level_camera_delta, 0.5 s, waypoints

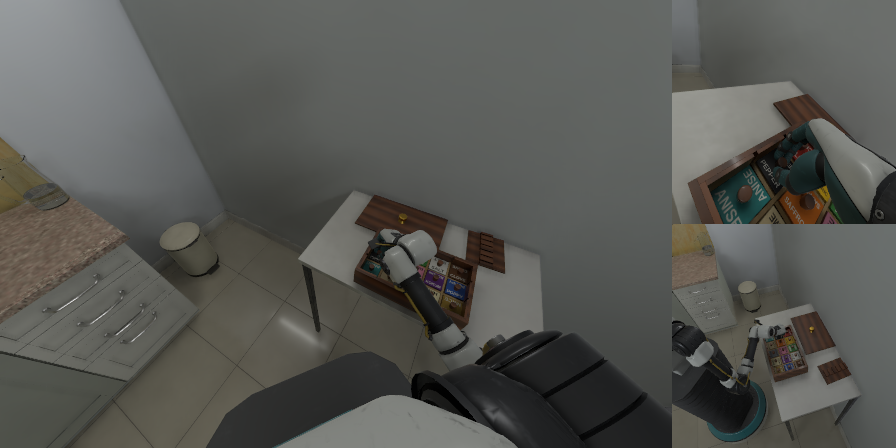R 147 628 445, -19 98 6, -1 -6 100, 10, tips 15 34 124, 24 57 125, 7 59 125, -10 42 56, -22 42 51. Base. Camera 699, 0 74 68, 100 0 0

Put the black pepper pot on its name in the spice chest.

R500499500500500500511t500492500i500511500m500509500r500498502l501500500 B500500500
